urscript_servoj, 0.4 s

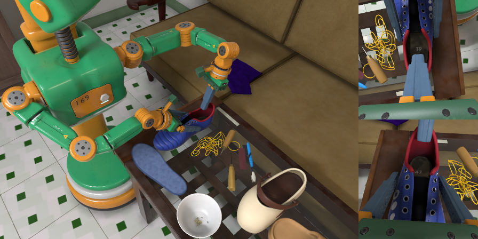R joints 60 -16 -86 77 -127 42 8, 277 285 493, 6 80 -60, 100 -7 0, 73. L joints 64 90 -54 93 -71 101 -88, 285 341 549, -3 -32 -95, -100 9 0, 0. Torso joints 367. Camera 755 -148 1273, -50 40 -77, 61 79 1
servoj([1.0526, -0.2808, -1.4986, 1.3500, -2.2101, 0.7394, 0.1333]) # right
rq_move(21) # right
servoj([1.1253, 1.5731, -0.9381, 1.6283, -1.2306, 1.7603, -1.5414]) # left
rq_move(255) # left
set_torso([0.367])

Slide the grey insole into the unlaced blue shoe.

servoj([1.0520, -0.2814, -1.4991, 1.3490, -2.2113, 0.7395, 0.1341]) # right
rq_move(52) # right
servoj([1.0198, 1.5941, -1.0330, 1.6556, -1.1747, 1.5701, -1.5978]) # left
